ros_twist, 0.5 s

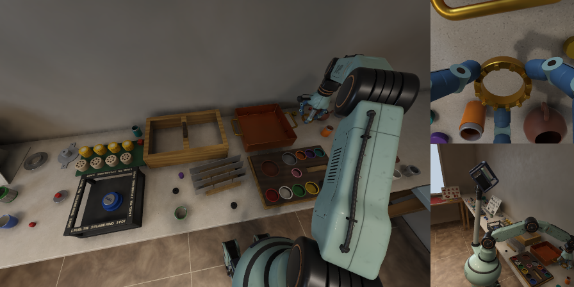R 532 -357 78, 0 0 -100, 77 -64 0, 49, tips 0 -31 146, 28 16 146, -30 17 146. Base. Head -10 55. Camera 44 197 674, 57 -10 -82, -17 -98 0

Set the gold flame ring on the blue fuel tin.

twist: {linear: {x: -0.053, y: 0.196, z: 0.062}, angular: {x: 0.00, y: 0.01, z: 0.23}}
gripper: {position: 0.034}
thumb: {thumb_x: 0.000, thumb_y: 0.000, thumb_z: 0.000}
index: {index_x: 0.000, index_y: 0.000, index_z: 0.000}
middle: {middle_x: 0.000, middle_y: 0.000, middle_z: 0.000}
cmd_vel: {linear: {x: 0.000, y: 0.000}, angular: {z: 0.000}}
head: {pan: 0.00, tilt: 0.00}
